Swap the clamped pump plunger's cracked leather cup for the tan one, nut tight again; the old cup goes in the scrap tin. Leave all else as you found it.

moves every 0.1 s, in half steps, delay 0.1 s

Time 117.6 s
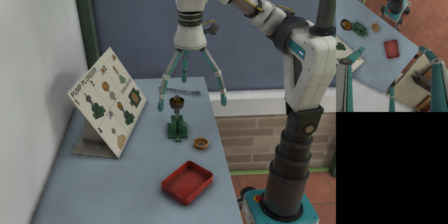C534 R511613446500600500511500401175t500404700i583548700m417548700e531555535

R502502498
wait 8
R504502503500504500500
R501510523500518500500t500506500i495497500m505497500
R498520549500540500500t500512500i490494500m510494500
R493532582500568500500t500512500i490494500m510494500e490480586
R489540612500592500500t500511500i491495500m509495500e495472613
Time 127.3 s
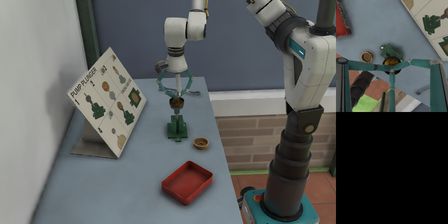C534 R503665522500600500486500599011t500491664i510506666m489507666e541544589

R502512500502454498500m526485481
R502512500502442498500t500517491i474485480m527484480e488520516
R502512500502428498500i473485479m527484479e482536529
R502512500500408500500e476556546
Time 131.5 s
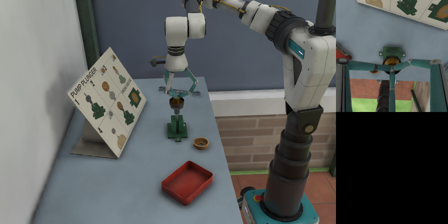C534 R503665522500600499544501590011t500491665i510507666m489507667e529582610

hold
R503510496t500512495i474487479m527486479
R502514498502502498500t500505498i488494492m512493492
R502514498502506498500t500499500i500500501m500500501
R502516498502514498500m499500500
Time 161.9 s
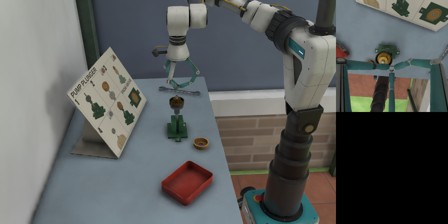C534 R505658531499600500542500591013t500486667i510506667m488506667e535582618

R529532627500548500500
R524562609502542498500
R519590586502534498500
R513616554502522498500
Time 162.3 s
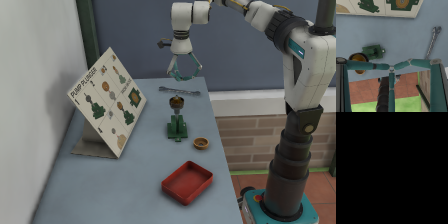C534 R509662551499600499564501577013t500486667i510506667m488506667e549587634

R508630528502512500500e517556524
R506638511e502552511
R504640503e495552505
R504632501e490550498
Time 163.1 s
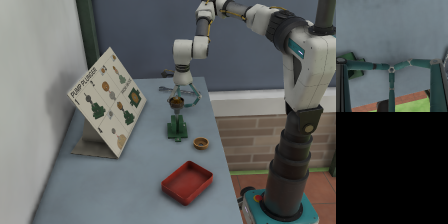C534 R511700559500600501572500570013t500486667i510506667m488506667e549604637

hold
hold
hold
hold
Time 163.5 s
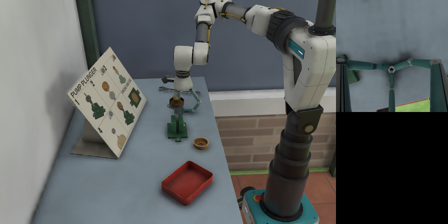C534 R510706559499600500572500570013t500486667i510506667m488506667e549606637

Ri497497498m504498498
Rt500501500i499499500m501499500
R502500498t500499500i500501500m499500500
Rt500498500i501501500m499501500
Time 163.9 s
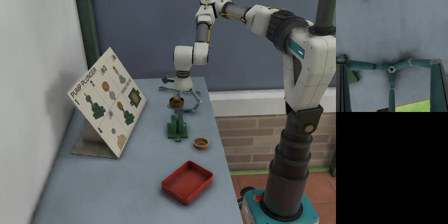C534 R510706559499600500572500570014t500486667i511506668m488506667e549606637

Rt500498500i502501500m498501500
Rt500497500m498501500
Rt500495500i506503500m495503500
Rt500489501i510506500m491506500
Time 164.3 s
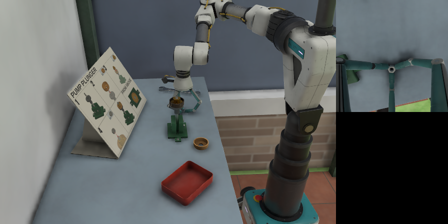C534 R511705559499600500572500570019t500483667i513508668m486507668e549606637

Ri510506500m491506500
hold
Rt500496500
hold
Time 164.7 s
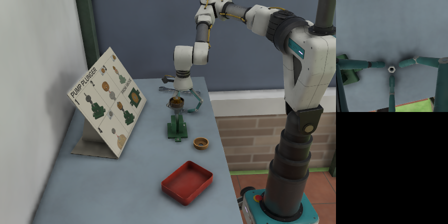C534 R511705559499600500572500570043t500472667i524514668m476514668e549606637

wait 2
R502496498
R502478498
R502452498t500501501
R502416498t500501500
R502388498
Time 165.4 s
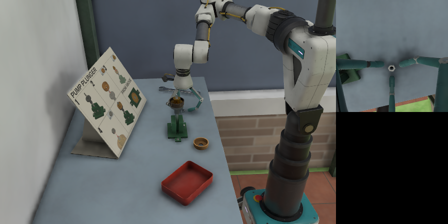C534 R511703559499600500572500570043t500471667i524514668m476514668e549605637

R502370498e522444513
R503360496
R502358490
R502360480
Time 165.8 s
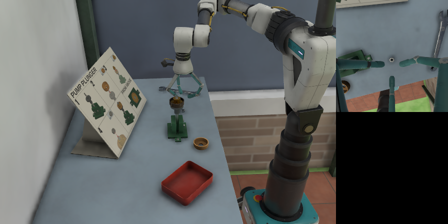C534 R510683559499600500572501570043t500472667i524514668m476514668e552598639

R497372456
R490388429e459430451
R482420398e434432423
R479450377e423440408
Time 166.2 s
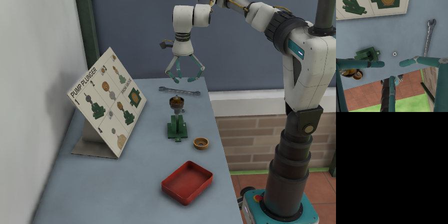C534 R510662553499600500572501570043t500472667i524514668m476514668e550588635

R477480364e414458392
R478502363e420470393
R482532382
R486556409
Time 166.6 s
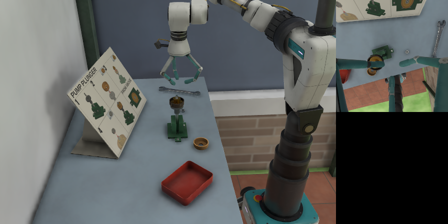C534 R506657534500600501572500570043t500472667i524514668m476514668e536579619

R491566445
R496558471
R500538488
hold
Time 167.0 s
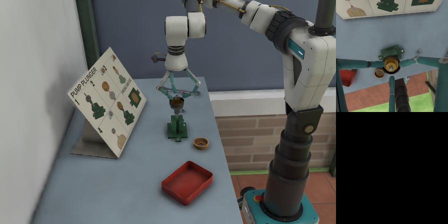C534 R503664522500600501572499570043t500472667i524514668m476514668e528582609

hold
R502504498
hold
hold
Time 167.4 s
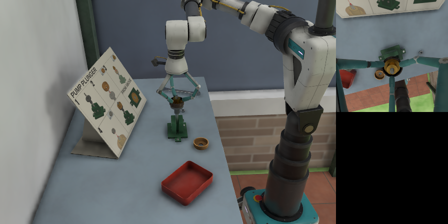C534 R503668522499600500572500570043t500472667i524514668m476514668e528583609

Rt500503500i497498500m503499500
Rt500505500i495497500m504497500
Rm504497500
Rt500505500i495497500m504497500
Rt500505500i495497500m505498500
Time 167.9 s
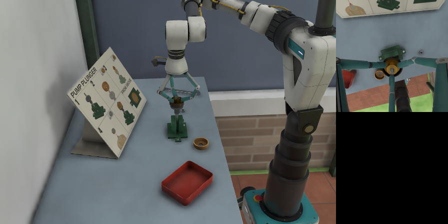C534 R503668522499600500572500570033t500477667i519511668m480511668e528583609

Rt500505500m505498500
Rt500505500i495497500m504498500
Rt500501500i499499499m501499499
Rt500502498i496498497m503498497
Rt500505497i493496495m507496496
R502498498t500505497
R502480498
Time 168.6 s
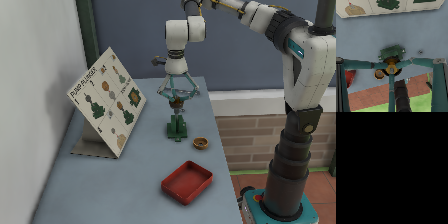C534 R503668522499600500572500570024t500482667i515509668m484509667e528583609

R502458498
R501440496e512470502
R499430494e513462499
R490438480
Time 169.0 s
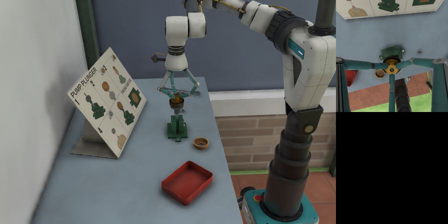C534 R503663522499600500572500570023t500482667i515509667m484509667e529581609

R478452461500500498500
R457474432500500498500
R440488408
R427502391e454498388
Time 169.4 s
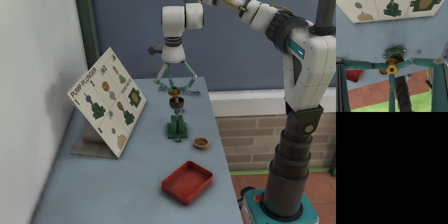C534 R501655518500600500572500570023t500482667i515509667m484509667e527577604

R424518384e455508382
R429546391e460522389
R440576406e463540402
R459608434
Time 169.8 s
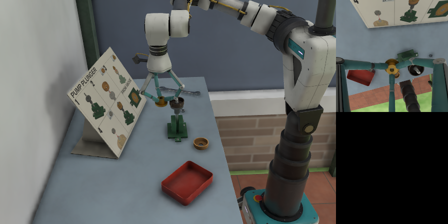C534 R488656500501600500572499570023t500482667i515509667m484509667e520577585

R474628460
R490640481e479574481
R498644491e484572488
R503640496e488570491
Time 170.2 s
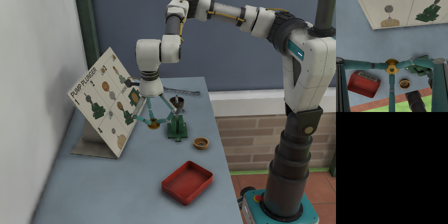C534 R482675491501600501572499570023t500482667i515509667m484509667e515588575

R502628498e489568492
R502602498e493554494
R502576500e495540495
R502544498
